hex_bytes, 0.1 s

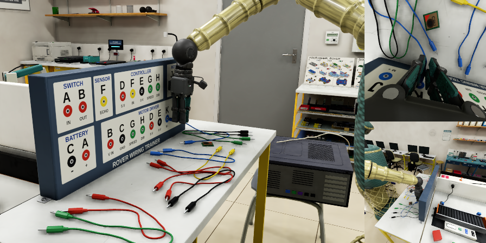R -4 293 1174, -5 100 2, -43 0 -90, 12. Camera 1233, 0 25 97, 100 -1 0

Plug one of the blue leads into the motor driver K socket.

7CC7FD8077E37C57FCFFF
